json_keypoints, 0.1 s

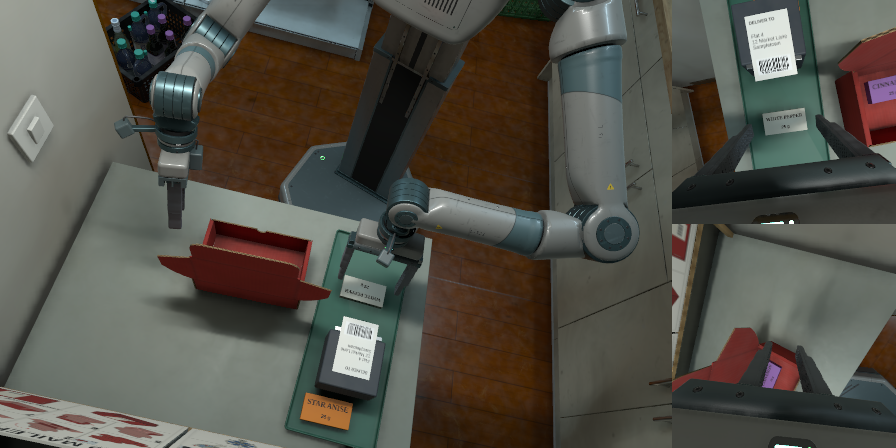R 678 -190 1013, 36 13 -92, -76 -53 -37, 44. L 548 206 936, 22 7 -97, 29 -96 0, 116. Base. Camera 960 189 1909, -44 -10 -89, -51 85 15
{"right": {"points": [635.4, -205.9, 1124.2, 702.7, -173.2, 1025.0, 653.9, -207.4, 1001.4]}, "left": {"points": [522.4, 198.2, 1052.5, 568.3, 141.3, 935.7, 528.3, 270.9, 935.6]}, "base": [0.0, 0.0, 0.000]}

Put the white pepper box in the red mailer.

{"left": {"points": [523.0, 197.6, 1039.5, 568.9, 140.7, 922.7, 528.9, 270.3, 922.6]}, "base": [0.1, -0.2, 0.000]}
